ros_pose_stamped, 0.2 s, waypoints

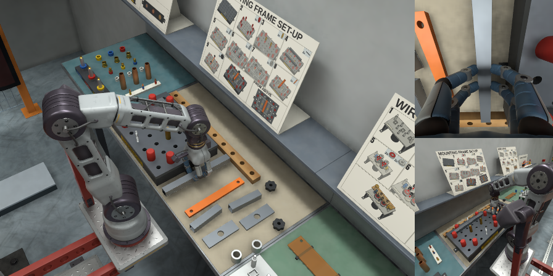R 577 -90 38, 0 -1 -100, 3 100 -1, 18, tips 18 -16 146, 18 18 146, -18 18 146, -18 -16 146. Base. Camera 86 -825 1161, 40 55 -73, 81 -59 0
pose: {position: {x: 0.5772, y: -0.0901, z: 0.0380}, orientation: {x: -0.014, y: -1.000, z: 0.003, w: 0.000}}
gripper: {position: 0.0180}
thumb: {thumb_x: 0.0182, thumb_y: -0.0161, thumb_z: 0.1458}
index: {index_x: 0.0184, index_y: 0.0179, index_z: 0.1458}
middle: {middle_x: -0.0184, middle_y: 0.0181, middle_z: 0.1460}
ring: {ring_x: -0.0184, ring_y: -0.0160, ring_z: 0.1457}
base: {forward: 0.0000, left: 0.0000, turn_left: 0.000}

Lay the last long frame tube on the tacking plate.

pose: {position: {x: 0.5776, y: -0.0897, z: 0.0840}, orientation: {x: -0.014, y: -1.000, z: 0.003, w: 0.000}}
gripper: {position: 0.0031}
thumb: {thumb_x: 0.0182, thumb_y: 0.0140, thumb_z: 0.1284}
index: {index_x: 0.0184, index_y: -0.0241, index_z: 0.1195}
middle: {middle_x: -0.0184, middle_y: -0.0248, middle_z: 0.1188}
ring: {ring_x: -0.0184, ring_y: 0.0244, ring_z: 0.1193}
base: {forward: 0.0000, left: -0.0001, turn_left: 0.000}
